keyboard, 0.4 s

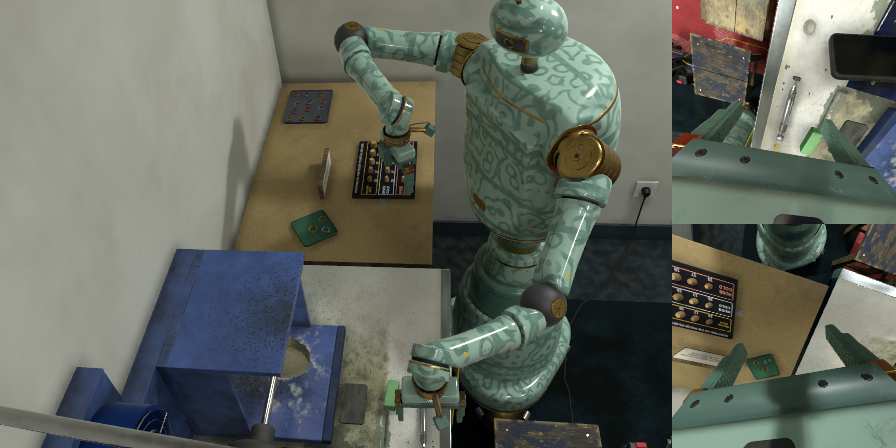R 53 1131 1243, 0 100 0, 38 0 -93, 110. L 76 1262 637, 1 100 0, -100 1 8, 110. Base. Camera 1358, -7 72 69, 100 10 0

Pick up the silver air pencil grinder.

L> a4 f8 w1 e1 x25
